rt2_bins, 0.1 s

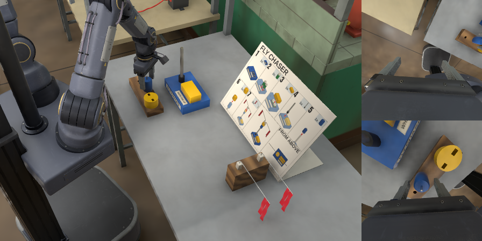R 433 -50 76, 0 1 -100, -94 -35 0, 64. L 382 281 292, 0 0 -100, 0 -100 0, 110. Base. Camera -291 -984 1109, 48 49 -73, 72 -69 1

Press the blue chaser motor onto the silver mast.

0 128 128 128 128 128 128 199 128 128 128 128 128 128 0 128 128 128
